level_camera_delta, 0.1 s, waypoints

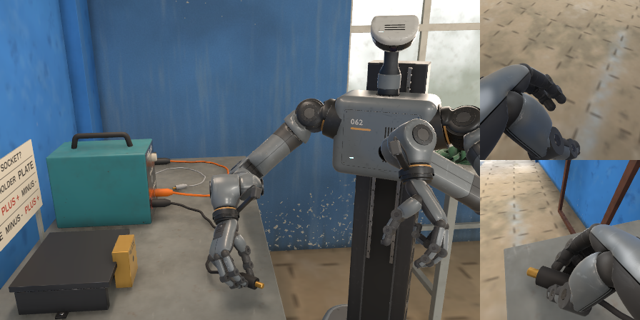R 0 570 874, 48 84 -24, -54 7 -84, 20, tips 17 30 123, 25 66 124, 6 66 125, -13 42 57. L 303 426 734, -54 82 -20, -70 -31 65, 54, tips 17 -11 124, 27 -82 125, 6 -82 125, -13 -40 67. Base. Camera 631, -1 31 95, 100 2 0

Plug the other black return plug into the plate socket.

R474485503505533495485t508547472i498472488m500472484r500500500 L500500500500500500501t499500500i500500500m500500500r500500500
